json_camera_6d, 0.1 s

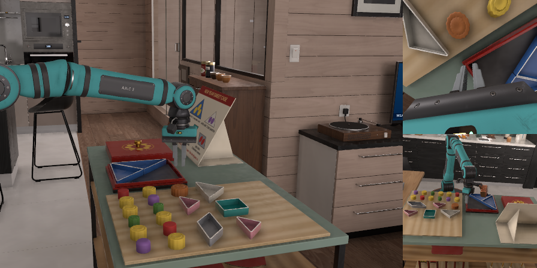R -73 94 1463, -2 97 23, -100 -2 2, 14. Camera 512, 1 -97 -23
{"arm": {"position": [-0.073, 0.094, 1.463], "rotation": [-0.022, 0.228, -0.973, -1.000, -0.022, 0.018], "gripper": 0.014}}

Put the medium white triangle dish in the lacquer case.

{"arm": {"position": [-0.024, 0.111, 1.404], "rotation": [0.186, 0.226, -0.956, -0.982, 0.025, -0.185], "gripper": 0.014}}
